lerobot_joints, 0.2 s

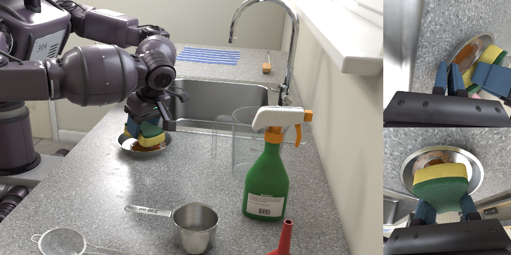R joints 84 81 -56 97 -69 95 73, 645 -332 966, -28 21 -94, -59 -81 -1, 44. L joints 106 17 -71 79 -102 56 -86, 641 -264 935, 10 -57 -82, 15 -80 58, 7. Torso joints 139. Camera 888 -1165 1362, -13 90 -41, 99 16 4
{"right_j1.pos": 84.2, "right_j2.pos": 80.8, "right_j3.pos": -56.1, "right_j4.pos": 96.8, "right_j5.pos": -69.3, "right_j6.pos": 94.8, "right_j7.pos": 73.1, "right_grip.pos": 47, "left_j1.pos": 105.9, "left_j2.pos": 17.0, "left_j3.pos": -71.1, "left_j4.pos": 78.6, "left_j5.pos": -101.6, "left_j6.pos": 56.0, "left_j7.pos": -86.2, "left_grip.pos": 8, "t1.pos": 139.1}

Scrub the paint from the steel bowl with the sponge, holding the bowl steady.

{"right_j1.pos": 84.0, "right_j2.pos": 80.7, "right_j3.pos": -56.1, "right_j4.pos": 96.9, "right_j5.pos": -69.4, "right_j6.pos": 94.6, "right_j7.pos": 73.1, "right_grip.pos": 44, "left_j1.pos": 105.9, "left_j2.pos": 17.0, "left_j3.pos": -71.1, "left_j4.pos": 78.5, "left_j5.pos": -101.5, "left_j6.pos": 56.1, "left_j7.pos": -86.2, "left_grip.pos": 7, "t1.pos": 139.0}
